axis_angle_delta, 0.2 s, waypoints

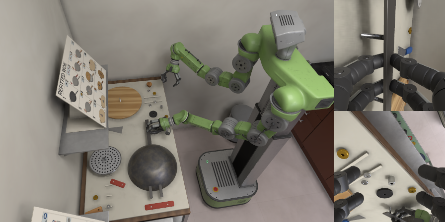R 454 -441 140, 23 32 -92, -82 58 0, 66, tips 18 -41 142, 18 41 143, -18 41 142, -18 -41 143. L 648 -123 51, 94 0 -35, 35 0 94, 0, tips 18 6 145, 18 -8 146, -18 -8 146, -18 7 145. Base. Camera 695 753 1327, -12 -62 -78, -99 16 2

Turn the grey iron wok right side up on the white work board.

right position: 0.0 0.0 0.0; rotation: -0.81 -0.58 0.04 0.1; gripper: 6.6; thumb: 0.0 0.0 0.0; index: 0.0 0.0 0.0; middle: 0.0 0.0 0.1; ring: 0.0 0.0 0.0
left position: 0.0 0.0 0.1; rotation: -0.73 0.67 0.11 0.4; gripper: 0.0; thumb: 0.0 -2.5 -1.5; index: 0.0 3.5 -2.5; middle: 0.0 3.5 -2.5; ring: 0.0 -3.6 -2.4
base: 0.0 0.0 0.0
